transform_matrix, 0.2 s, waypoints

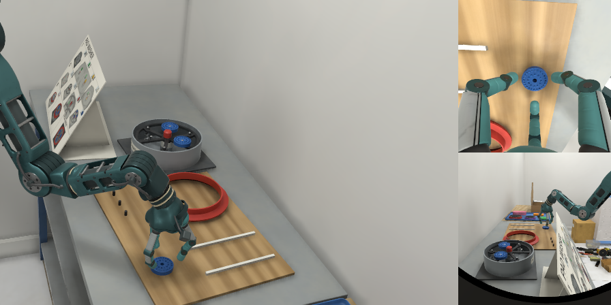R 453 -310 54, 0 0 -100, -93 37 0, 65, tips 0 -41 152, 35 20 152, -35 20 152. Base. Camera 75 -1301 945, 40 78 -49, 91 -39 13
matrix: -0.375 -0.927 -0.001 0.453 -0.927 0.375 0.001 -0.310 -0.001 0.001 -1.000 0.054; gripper: 0.065; thumb: 0.000 -0.041 0.152; index: 0.035 0.020 0.152; middle: -0.035 0.020 0.152
base: 0.000 0.000 0.000

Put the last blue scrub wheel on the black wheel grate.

matrix: -0.380 -0.925 0.001 0.453 -0.925 0.380 -0.001 -0.310 0.001 -0.002 -1.000 0.031; middle: -0.035 0.021 0.152
